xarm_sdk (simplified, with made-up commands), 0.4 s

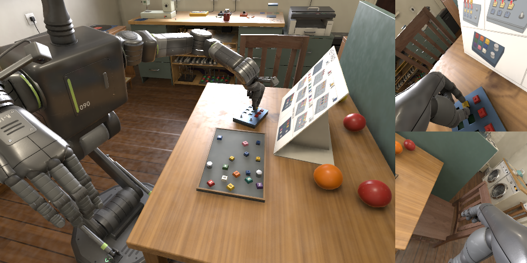R 410 -293 289, 0 0 -100, 100 0 0, 96, tips 15 -12 123, 21 106 124, 4 106 125, -13 107 122, -28 104 102. L 472 490 37, 0 0 -100, -8 -100 0, 3, tips 15 -34 125, 16 -60 125, 7 -44 73, -10 -40 64, -22 -39 58. Camera 704 -387 560, -42 68 -60, 87 50 -4
right.set_servo_cartesian([409.8, -293.2, 289.1, -179.9, 0.0, 90.0])
right.set_gripper_position(850)
right.move_thumb(14.9, -12.0, 123.1)
right.move_index(21.1, 105.6, 124.2)
right.move_middle(3.9, 106.3, 125.3)
right.move_ring(-12.5, 106.7, 121.6)
right.move_little(-28.1, 104.3, 102.2)
left.set_servo_cartesian([472.0, 489.8, 37.1, -179.9, 0.0, -4.8])
left.set_gripper_position(26)
left.move_thumb(15.4, -33.8, 124.6)
left.move_index(15.7, -59.6, 125.4)
left.move_middle(6.5, -43.9, 72.5)
left.move_ring(-10.1, -40.2, 63.8)
left.move_little(-21.8, -38.9, 58.2)

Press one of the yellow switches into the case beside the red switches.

right.set_servo_cartesian([409.8, -293.1, 289.1, -179.9, 0.0, 90.0])
left.set_servo_cartesian([472.0, 489.8, 36.9, -179.9, 0.0, -4.8])
left.set_gripper_position(65)
left.move_thumb(15.4, -31.4, 124.6)
left.move_index(15.7, -62.4, 125.5)
left.move_middle(6.4, -43.8, 72.3)
left.move_ring(-10.2, -40.3, 64.2)
left.move_little(-21.6, -39.0, 58.2)
